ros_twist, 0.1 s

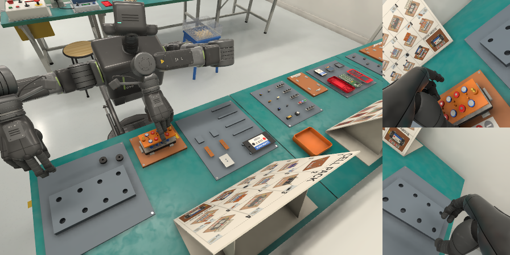R 524 -382 146, 1 0 -100, 100 0 1, 38, tips 15 20 125, 24 74 125, 6 73 125, -10 40 66, -21 39 59. L 506 -59 85, 0 -1 -100, -100 -2 0, 71, tips 15 12 123, 15 -105 124, 6 -43 78, -10 -41 66, -21 -39 60. Base. Camera 960 -217 639, -55 37 -75, 50 86 5

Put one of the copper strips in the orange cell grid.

right_twist: {linear: {x: 0.000, y: 0.000, z: 0.000}, angular: {x: 0.00, y: 0.00, z: 0.00}}
right_gripper: {position: 0.038}
right_thumb: {thumb_x: 0.000, thumb_y: 0.000, thumb_z: 0.000}
right_index: {index_x: 0.000, index_y: 0.000, index_z: 0.000}
right_middle: {middle_x: 0.000, middle_y: 0.000, middle_z: 0.000}
right_ring: {ring_x: 0.000, ring_y: 0.000, ring_z: 0.000}
right_little: {little_x: 0.000, little_y: 0.000, little_z: 0.000}
left_twist: {linear: {x: 0.000, y: 0.000, z: 0.000}, angular: {x: 0.00, y: 0.00, z: 0.00}}
left_gripper: {position: 0.072}
left_thumb: {thumb_x: 0.000, thumb_y: 0.000, thumb_z: 0.000}
left_index: {index_x: 0.000, index_y: 0.000, index_z: 0.000}
left_middle: {middle_x: 0.000, middle_y: 0.000, middle_z: 0.000}
left_ring: {ring_x: 0.000, ring_y: 0.000, ring_z: 0.000}
left_little: {little_x: 0.000, little_y: 0.000, little_z: 0.000}
cmd_vel: {linear: {x: 0.000, y: 0.000}, angular: {z: 0.00}}
